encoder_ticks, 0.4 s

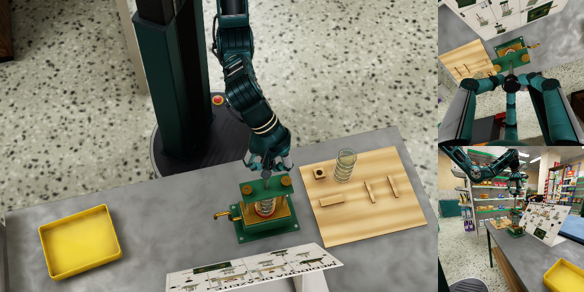R joints 60 35 92 29 -97 143, 373 -410 353, 0 0 -100, -98 21 0, 28, tips 0 -22 152, 19 11 152, -20 11 152. Torso joints 842. Base. Camera 599 -1050 1668, -23 42 -88, 90 42 -4
2736,2443,3094,2377,948,3674,28,0,-22,152,19,11,152,-20,11,152,842,0,0,2048

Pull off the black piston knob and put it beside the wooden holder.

2735,2461,3109,2378,920,3691,13,0,-2,142,-4,-2,138,4,-2,138,842,0,0,2048
